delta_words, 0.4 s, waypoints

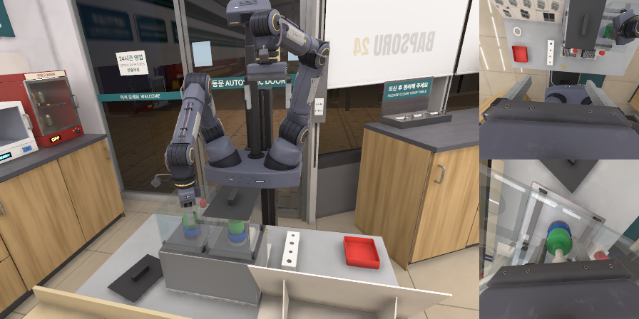R -201 496 754, 0 100 0, -26 0 97, 47. L 78 150 821, 0 100 0, -96 0 26, 110. Base. Camera 1460, -3 37 93, 100 7 0

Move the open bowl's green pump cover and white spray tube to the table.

R up 14 near 1 tipaway 0 close 15 L near 1 B500500500
